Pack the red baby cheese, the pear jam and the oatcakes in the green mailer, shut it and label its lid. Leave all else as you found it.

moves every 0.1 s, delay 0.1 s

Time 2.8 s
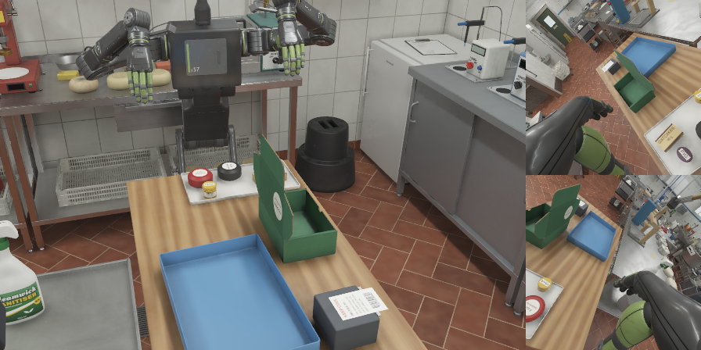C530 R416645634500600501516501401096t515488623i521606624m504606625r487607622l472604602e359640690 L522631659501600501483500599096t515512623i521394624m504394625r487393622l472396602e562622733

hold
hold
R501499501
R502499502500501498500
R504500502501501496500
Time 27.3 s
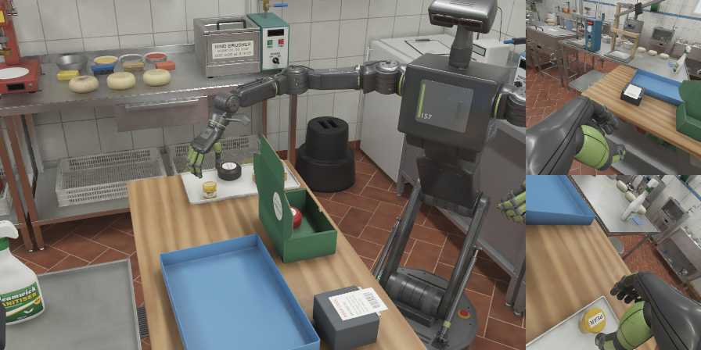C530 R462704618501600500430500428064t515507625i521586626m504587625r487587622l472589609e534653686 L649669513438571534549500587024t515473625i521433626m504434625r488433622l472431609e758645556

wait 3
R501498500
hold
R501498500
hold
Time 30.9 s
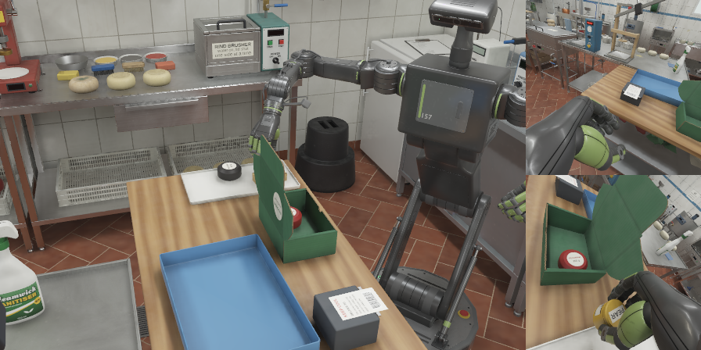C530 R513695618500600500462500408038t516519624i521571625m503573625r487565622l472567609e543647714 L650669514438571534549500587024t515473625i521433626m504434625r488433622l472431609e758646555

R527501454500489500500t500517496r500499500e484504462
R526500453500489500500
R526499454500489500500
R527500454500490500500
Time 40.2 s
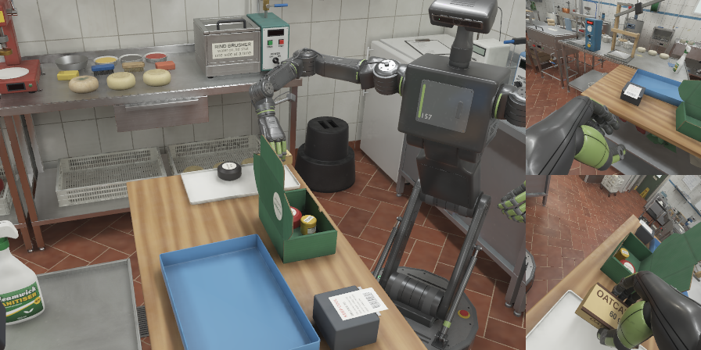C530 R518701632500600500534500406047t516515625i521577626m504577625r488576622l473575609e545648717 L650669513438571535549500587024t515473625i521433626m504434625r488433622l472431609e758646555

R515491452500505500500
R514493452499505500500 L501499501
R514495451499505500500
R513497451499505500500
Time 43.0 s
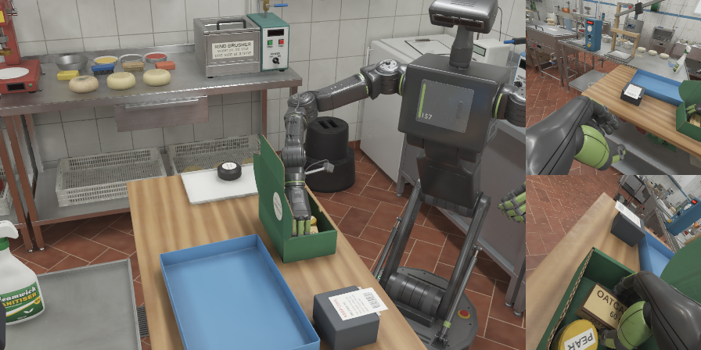C530 R532723554500600500509500400047t515515624i521577625m504577625r488576622l473575609e539664652 L650669513438571535549500587024t515473625i521433626m504434625r488433622l472431609e758645556

R500505501t500501500i500499500m500499500r500499500l500501500
Rt500498500i500502500m500502500r500502500l500502500
R500499502500500499500t500496500i500505500m500505500r500505500l500504500
Rl500504500
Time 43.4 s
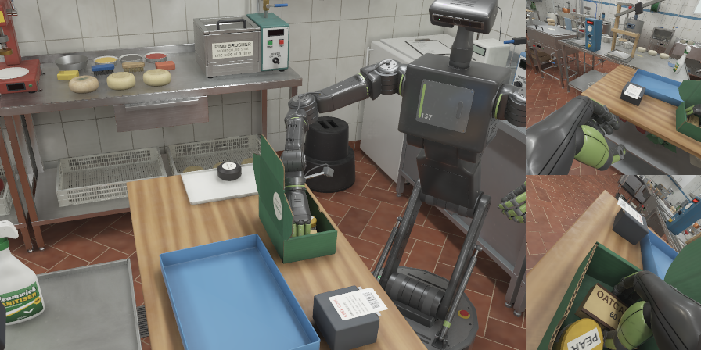C530 R532726554500600500509500400051t515512624i521578626m504578626r488577622l473577609e539666652 L650669513438571535549500587024t515473625i521433626m504434625r488433622l472431609e758645556

R500499501500500500500t500498500m500504500r500505500l500506500
Rt500501500l500505500
Rt500501500l500504500
hold
hold
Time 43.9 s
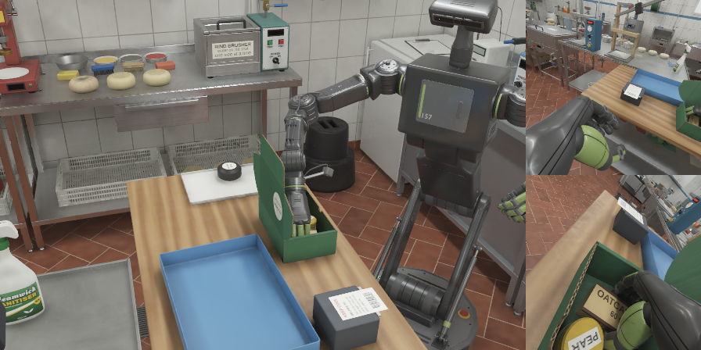C530 R532726554500600500508500400056t515511624i521582626m504582626r488583622l473585609e539666652 L650669513438571535549500587024t515473625i521433626m504434625r488433622l472431609e758645556

R500498502
hold
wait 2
R500488501
R500475502
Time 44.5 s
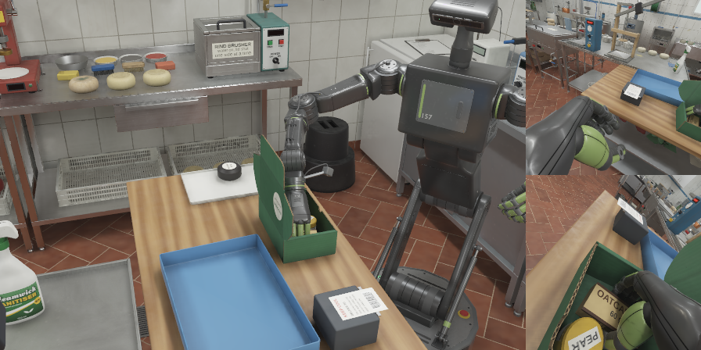C530 R532726554500600500508500400056t515511624i521582626m504582626r488583622l473585609e539666652 L650669513438571535549500587024t515473625i521433626m504434625r488433622l472431609e758645556

R502462505
R503454509t500507500i500494500m501494500r500494500l500495500
R502451515499503500500t500513500i500488500m500488500r500488500l500489500e492478517
R500453522498506500500i500488500m500488500r500488500l500490500e491477525
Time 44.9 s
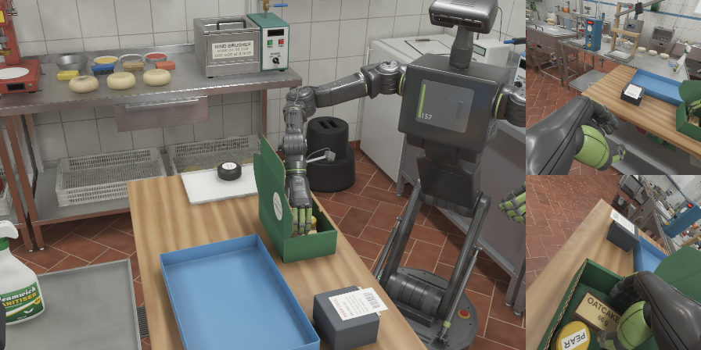C530 R533711556500600500508500400054t515512624i521581626m504582626r488582622l473583610e537660655 L650669513438571535549500587024t515473625i521433626m504434625r488433622l472431609e758645556

R496460532497510501500t500511500i500494500l500490500
R494468540496514501500t500503500i500495500m500494500r500494500l500496500
R492472543495516501500t500503500l500496500
R491473543494517501500i500497499m500498499
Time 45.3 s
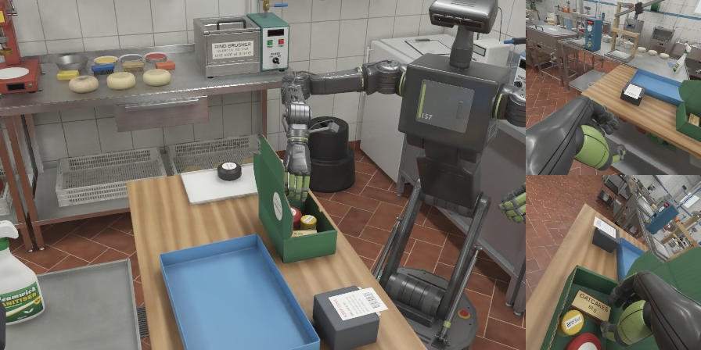C530 R532693568498600495493495400029t515525624i521569626m504569626r488570622l473571610e533651670 L650669513438571535549500587024t515473625i521433626m504434625r488433622l472431609e758645556

R492475543494517501500t501507499i500495499m500498499
R492475543495517501500t500501500i500499500m500499500
R492474542495517501500i500501500
R493475541495516501500
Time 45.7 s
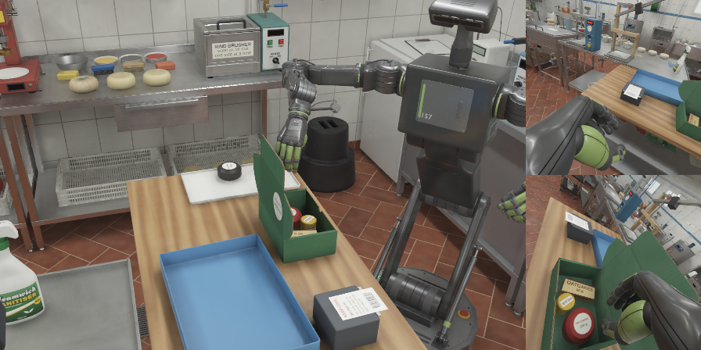C530 R528682587493599488468486406021t515529624i521564625m504566625r488567622l473569610e535648691 L650669513438571535549500587024t515473625i521433626m504434625r488433622l472431609e758645556

R493476541495516501500t500499500i500501500
R493478538496515501500
R495482529497511501500
R497488519498507500500
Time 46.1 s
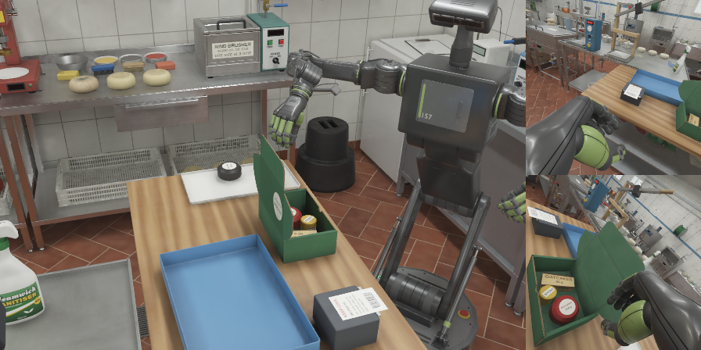C530 R524671604487598482447478418024t515527624i521566625m504566625r488567622l473569610e540645708 L650669513438571535549500587024t515473625i521433626m504434625r488433622l472431609e758645555

R498494510499504500500
hold
hold
hold
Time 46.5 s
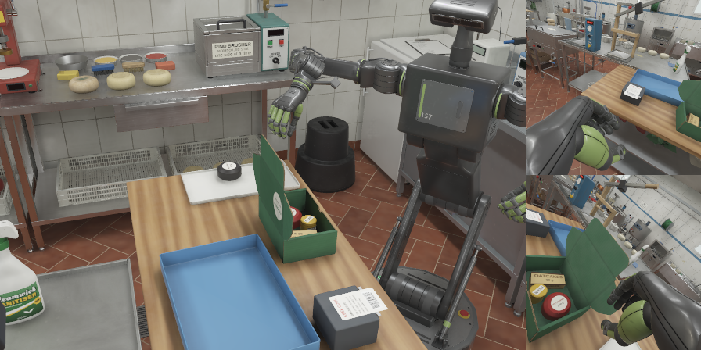C530 R523668609486597481441476423024t515527624i521566625m504566625r488567622l473569610e542645712 L650669513438571535549500587024t515473625i521433626m504434625r488433622l472431609e758646555

hold
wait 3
B500501497
B502505488
R501499501 B504510476
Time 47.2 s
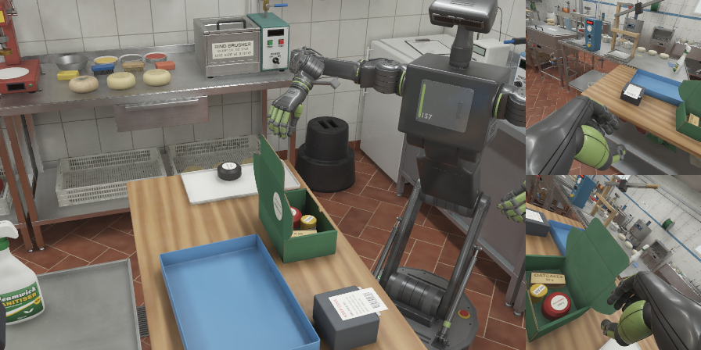C530 R523669610486597481441476423024t515527624i521566625m504566625r488567622l473569610e542645712 L649669513438571535549500587024t515473625i521433626m504434625r488433622l472431609e758646555

B506514463
B508519452
B510523442
B512525435
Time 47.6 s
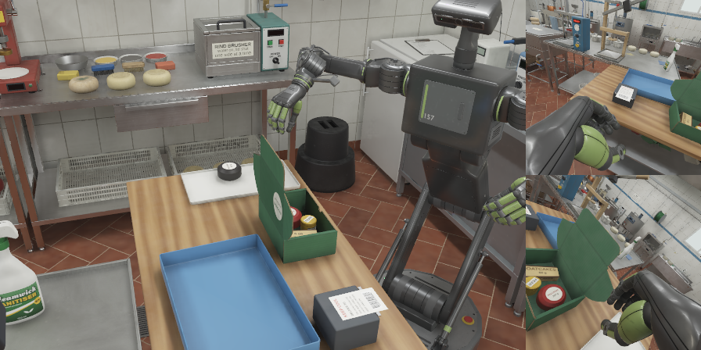C530 R523669619484597483433476430024t515527624i521566625m504566625r488567622l473569610e552645719 L638668510442571541558500581024t515473625i521433626m504434625r488433622l472431609e751646540

B513527429
R500500500 B513528426
B513528426
B513528427
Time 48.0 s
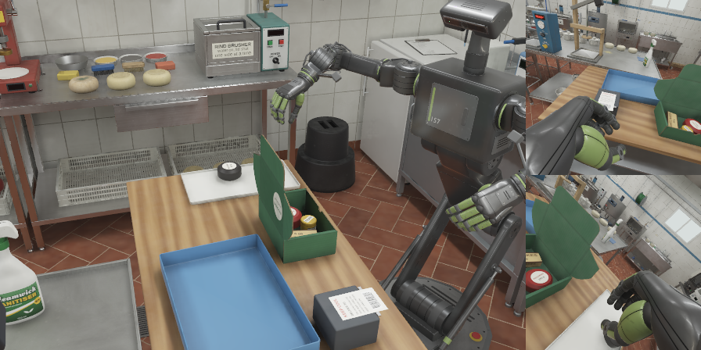C530 R525669637481597486420476445024t515527624i521566625m504566625r488567622l473569610e575645729 L615669506452571552574500567024t515473625i521433626m504434625r488433622l472431609e731646512

B512527430
B511524437
B510521445
B508517455
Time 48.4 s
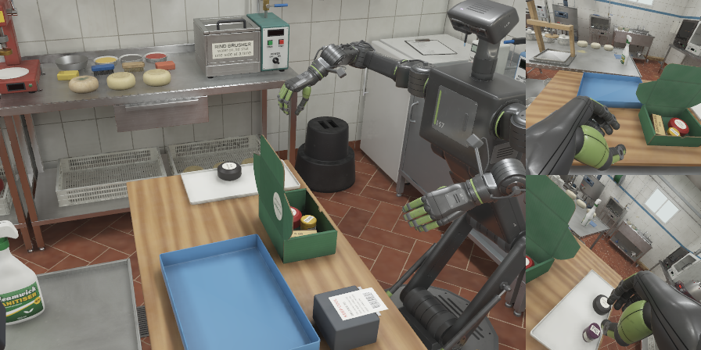C530 R531669655478597491410476464024t515527624i521566625m504566625r488567622l473569610e600645734 L591669508465571561587500550024t515473625i521433626m504434625r488433622l472431609e705646489

B505513466
B503508478
B501504490
hold
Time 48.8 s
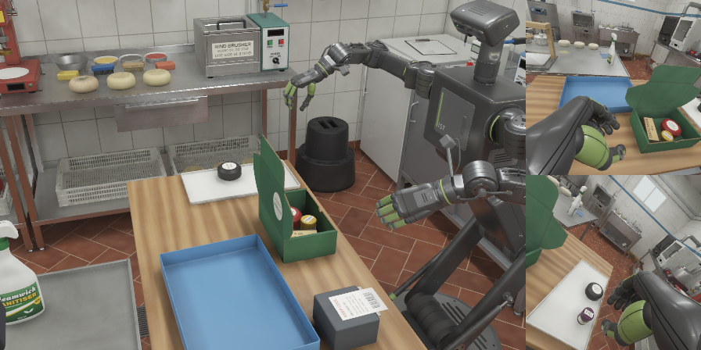C530 R536669663477597494406476474024t515527624i521566625m504566625r488567622l473569610e613645735 L578669511472571565592500540024t515473625i521433626m504434625r488433622l472431609e690646479

hold
hold
hold
hold
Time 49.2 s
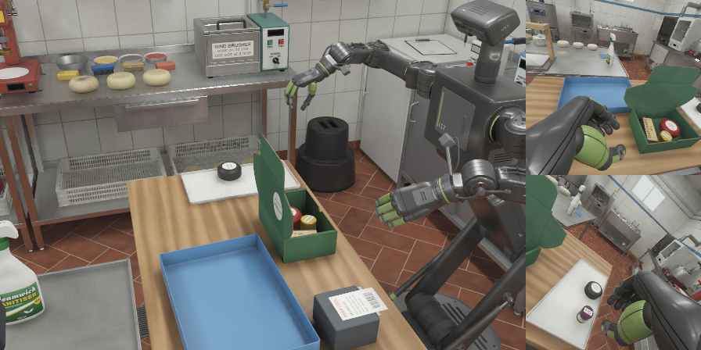C530 R536669664477597493406476474024t515527624i521566625m504566625r488567622l473569610e613645735 L578669511472571565592500540024t515473625i521433626m504434625r488433622l472431609e690646479

hold
hold
R497496490 L490500501501500501500
R493494477 L477502502502500501500
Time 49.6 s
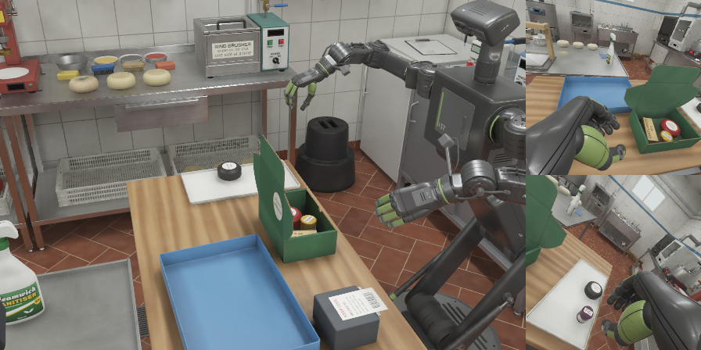C530 R536669664477597494406476474024t515527624i521566625m504566625r488567622l473569610e613645735 L578669511472571565592500540024t515473625i521433626m504434625r488433622l472431609e690646479

R488492465 L463504501503500501500
R484490457 L454505501504500501500
R483489452 L450506501504500502500
R484488451500500500500 L450506502504500503500
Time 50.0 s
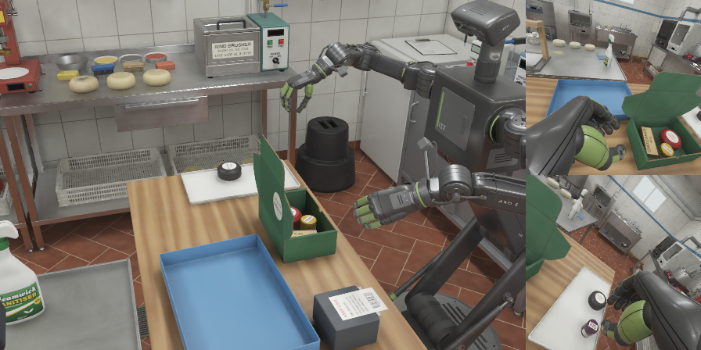C530 R531666650477597494406477474024t515527624i521566625m504566625r488567622l473569610e598645726 L563670512471567568592500539024t515473625i521433626m504434625r488433622l472431609e675650478

R485487452e462492457 L451505503504500503500
R485487453500500500500e467490457 L452504503504500502500e451510512
R485488453e471491454 L453504503504500502500e453507515
R484488452e475491454 L456504502504499502500
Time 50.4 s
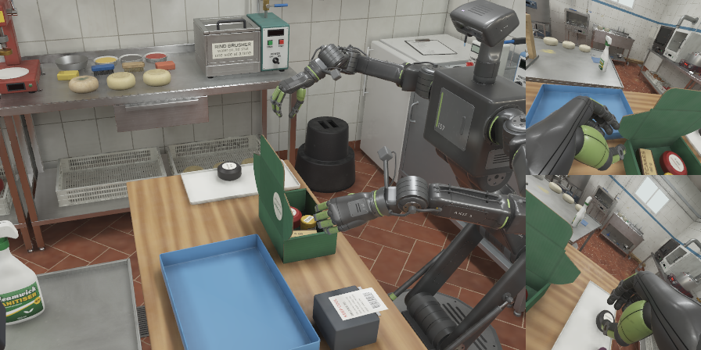C530 R523661628478597494406477474024t515527624i521566625m504566625r488567622l473569610e581642707 L540673513470562573592500538024t515473625i521433626m504434625r488433622l472431609e654655481

R484489452500500500500 L467503502503499502500
R485488452 L478500502
R486487452 L490500501
R485488453500500500500
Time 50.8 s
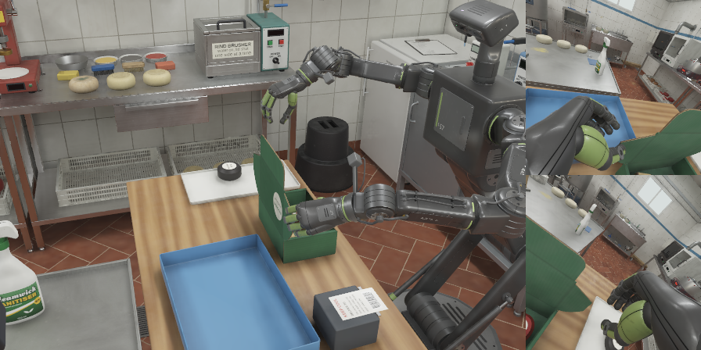C530 R515656606479598494406478474024t515527624i521566625m504566625r488567622l473569610e571638686 L524675515469558576592500538024t515473625i521433626m504434625r488433622l472431609e639658488

R485488455
R486489459
R489492469
R493495480e502493475
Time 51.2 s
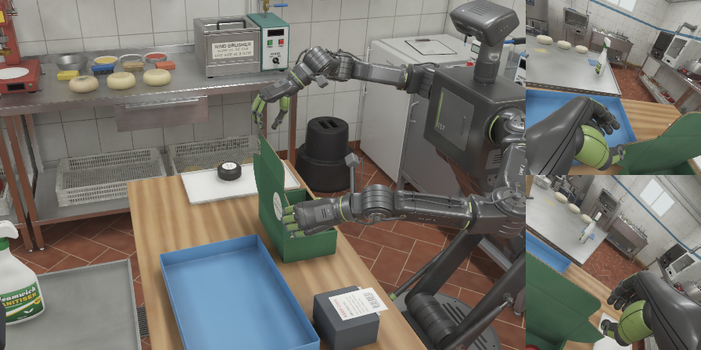C530 R508651586480598495406479474024t515527624i521566625m504566625r488567622l473569610e568633663 L524675514468558575592500539024t515473625i521433626m504434625r488433622l472431609e638658488

R497496492
hold
hold
hold
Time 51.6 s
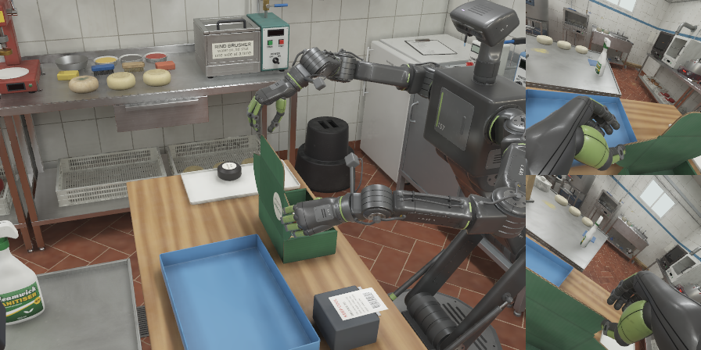C530 R506650580479598495406478474024t515527624i521566625m504566625r488567622l473569610e569631657 L524675514468558575592500539024t515473625i521433626m504434625r488433622l472431609e638658488

hold
hold
hold
L501498502
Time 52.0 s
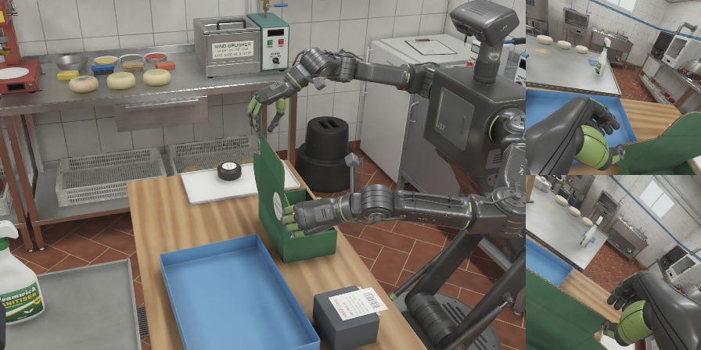C530 R506650580479598494406478474024t515527624i521566625m504566625r488567622l473569610e569631657 L524675514468558575592500539024t515473625i521433626m504434625r488433622l472431609e638658488

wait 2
R499507502500499499500
R497515502500499498500
R498519502500500498500
R500519502t500505500i500496500m500495500r500494500l500494500
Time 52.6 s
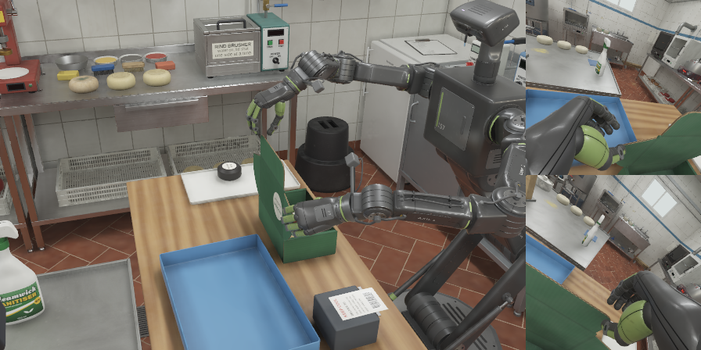C530 R505654580481598494406480473024t515527624i521566625m504566625r488567622l473569610e568633657 L524674514468558575592500539024t515473625i521433626m504434625r488433622l472431609e638658488

R501518502
R501514502i500496500m500494500r500494499l500494500
R501508502t500504500i500496500m500494500r500494499l500494500
R501503501t500504500i500496500m500494500r500494500l500494500
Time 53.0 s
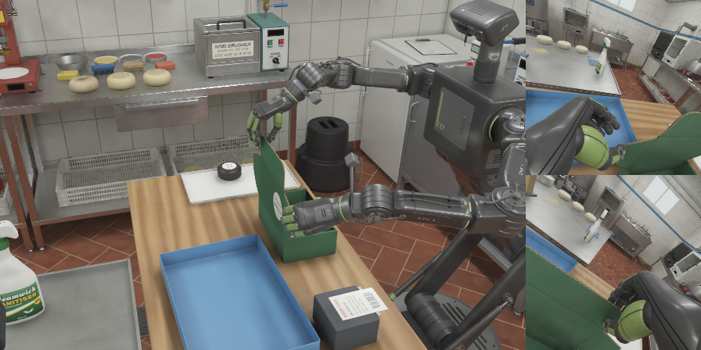C530 R505662580481598495406480473015t515532624i521562625m504561626r488561622l473563610e568638658 L524675514468558575592500539024t515473625i521433626m504434625r488433622l472431609e638658488

Rt500504500i500495500m500494500l500494500
Rt500504500i500495500m500494500r500495500l500494499
R501499502t500504500i500495500m500495500r500495500
Rt500505500i500495500l500497500
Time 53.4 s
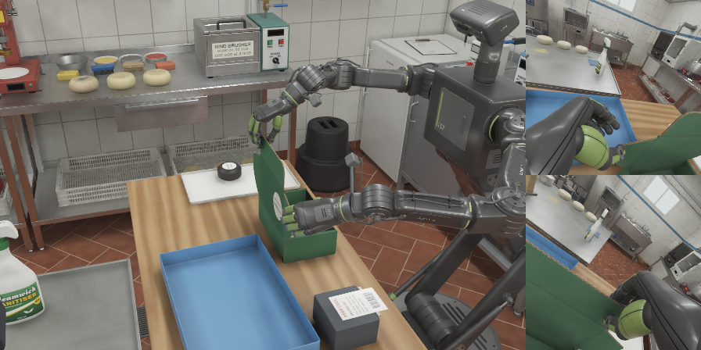C530 R505663580481598495406480473005t515536624i521557625m504553626r487555622l473556610e568638658 L524674514468558575592500539024t515473625i521433626m504434625r488433622l472431609e638658488

Rt500499500i500495500m500499499
Rt500506498i500498499m501496498r500496500l500496500
Rt501513495i500496497m501494497
R501499503t502519493i499494497m501494497
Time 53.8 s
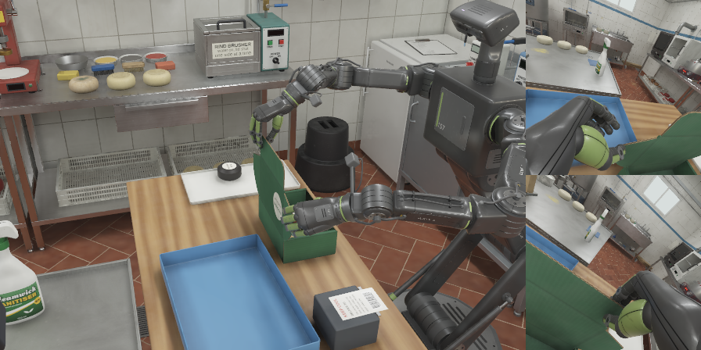C530 R505663580481598494406480473001t515537625i521552626m504552626r487550622l473552609e568638659 L524675514468558575592500539024t515473625i521433626m504434625r488433622l472431609e638658488

Rt502517494m500494497
Rt501516494i499493497m500493496l500499500
Rt501515494m500492496r500499500 L501498502
hold
R503499502499500502500
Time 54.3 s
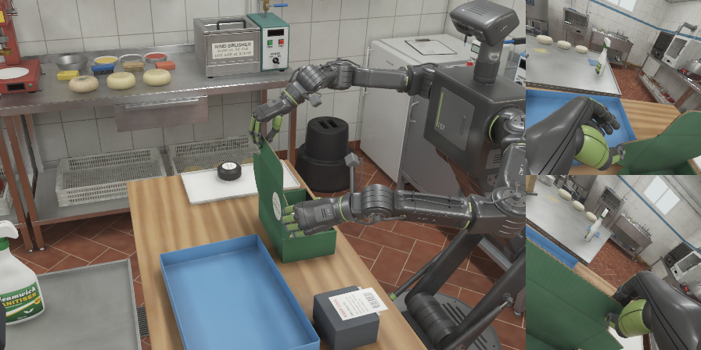C530 R505663581481598495406481473000t515539624i520553625m504552626r487548622l473549609e568638659 L524675514468558575592500539024t515473625i521433626m504434625r488433622l472431609e638658488

R506501503498500506500
R509504504497500510500
R511506504496501514500e500509519
R512507504496501516500
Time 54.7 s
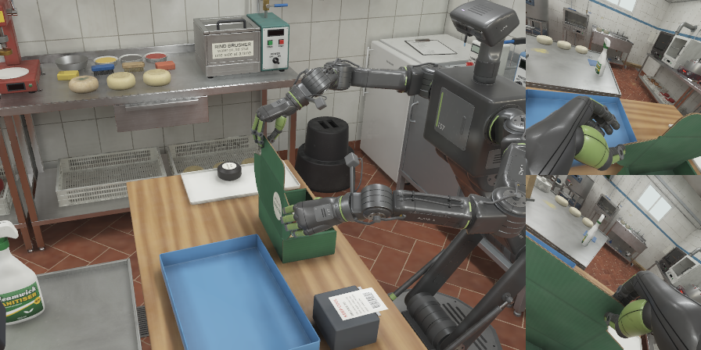C530 R506663581473596492408472474000t515540624i520553625m504552626r487547622l473549609e567640663 L524674514468558575592500539024t515473625i521433626m504434625r488433622l472431609e638658488

R512508504495500517500
R511509504495500517500
R511510504495500517500t502513496i500491497m501491496
R511511504495500516500
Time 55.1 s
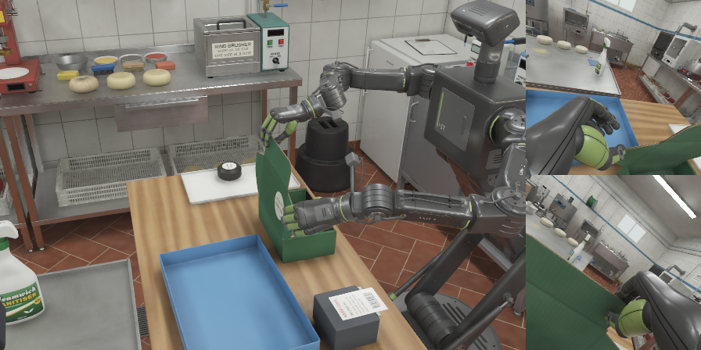C530 R510664582449585486419447477000t515541623i520554625m503553626r487547622l473549609e568645671 L524674515468558575592500538024t515473625i521433626m504434625r488433622l472431609e638658488

R510512504495500516500
R510513504496500517500t502512496m501489495e502518504
R510514504496501517500
R509514504495500517500
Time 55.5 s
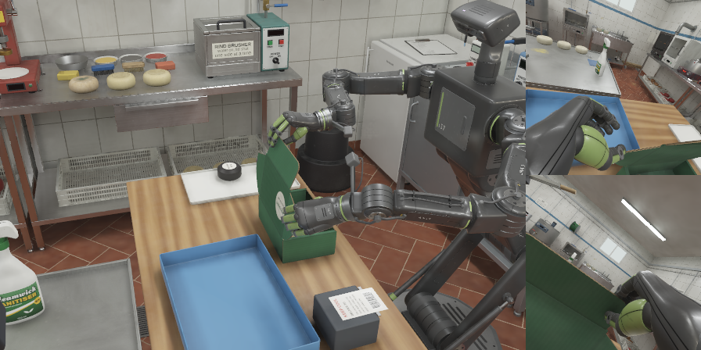C530 R515665584429567480435426482000t515541623i521555625m504554627r487547622l473549609e568653675 L524674515468558575592500539024t515473625i521433626m504434625r488433622l472431609e638658488

R508515503495500517500
R507515503496500517500
R506515503496500517500
R506517502495500517500e504519495
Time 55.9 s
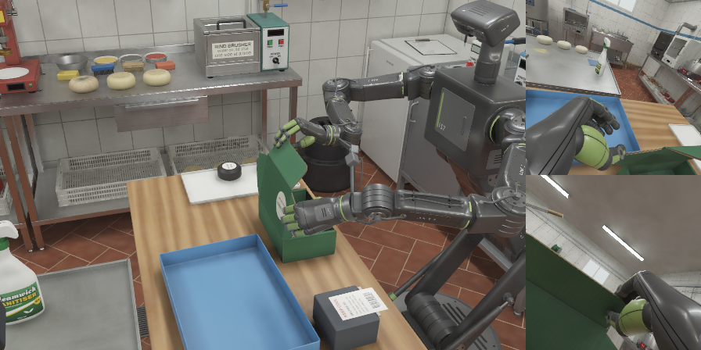C530 R518668585414544476458410488000t515542623i521555626m503554627r487547622l473549609e570662676 L524674515468558575592500539024t515473625i521433626m504434625r488433622l472431609e638658488

R506519502495501517500t501510496i499489495m501488493
R505521502496500515500
R504525502497500511500
R505523502498500506500t501506498i500495498m501494497
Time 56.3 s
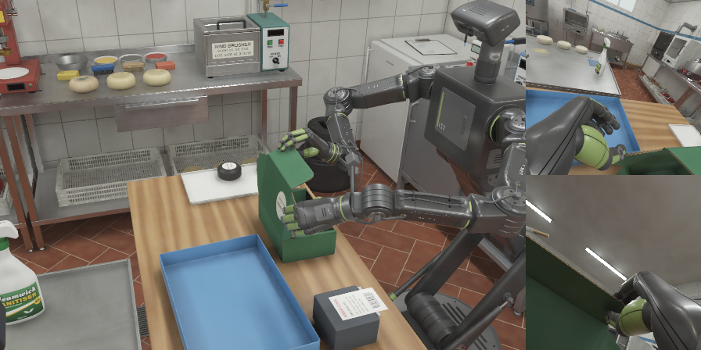C530 R521672585405519473482402495000t515542623i521554625m502554626r487547622l473549609e572670674 L524674514468558575592500539024t515473625i521433626m504434625r488433622l472431609e638658488

R507519502t500502500i500501501m500501501
R508515501501500498500t500500499i500504501m500503501r500502500l500502500
R506517499502500495500t500498499i500504500m500504500r500505500l499504500e501504497
R504518499502500495500t500490500i500508499m501507498r499515500l499514501
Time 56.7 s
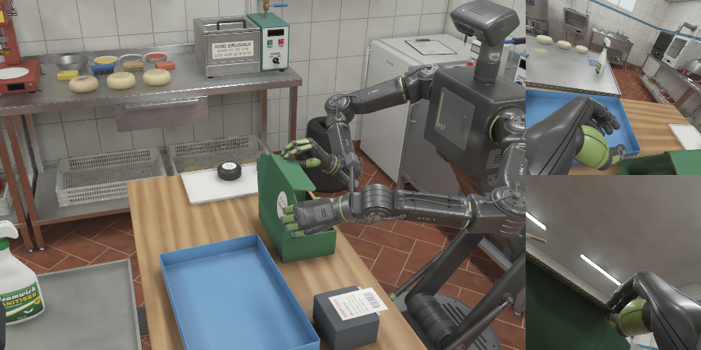C530 R524679586405513473487401497004t514540624i521559626m502559628r487547622l473549609e573675673 L524674514468558575592500539024t515473625i521433626m504434625r488433622l472431609e638658488

R503519498501500496500t501484500i500510498m502510497r499521500l499516501
R501517498501500496500t501488501m503506497r501517499l500512500
R499513498t500495500i501502498m503499496r501511498l501507499
R498508499501500497500t500500501m502494497r502508498l501505499
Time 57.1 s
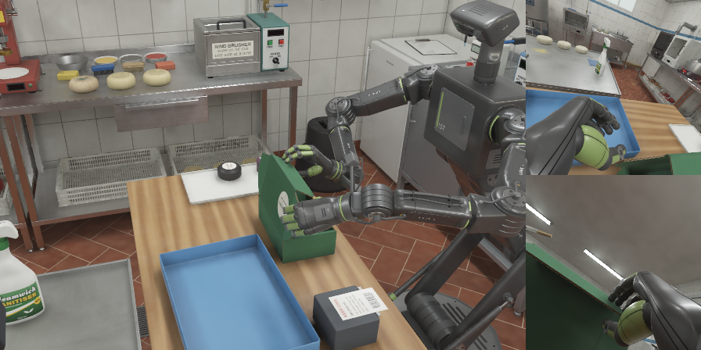C530 R525686585405518474482402496033t515526624i521573625m503576627r487567622l472565610e574677672 L524674515468558575592500539024t515473625i521433626m504434625r488433622l472431609e638658488

Ri501496499m501491496
Ri500495500m500490498r500499501l500502500
Ri500495500m500489498r499495502
Ri499495501m500490499r499494501
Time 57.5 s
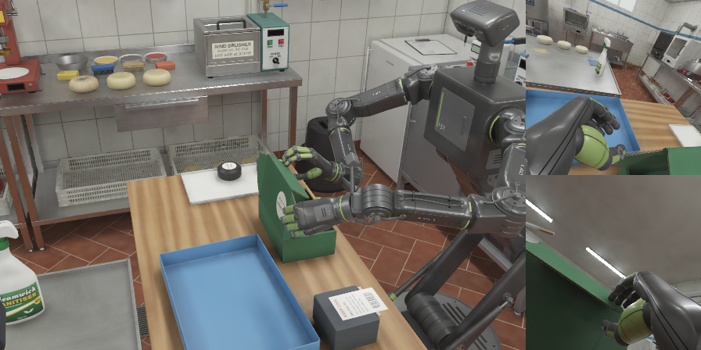C530 R524687585406520474481402495031t515526625i522572624m505573624r488574620l473570609e574678671 L524674514468558575592500539024t515473625i521433626m504434625r488433622l472431609e638658488

Rm500491499
R500500502t500501499i500497500m499500500r500497500l500499500
R501492508t500505499i500501500r500497500l500497500
R501483515500499498500t501508498i500499499
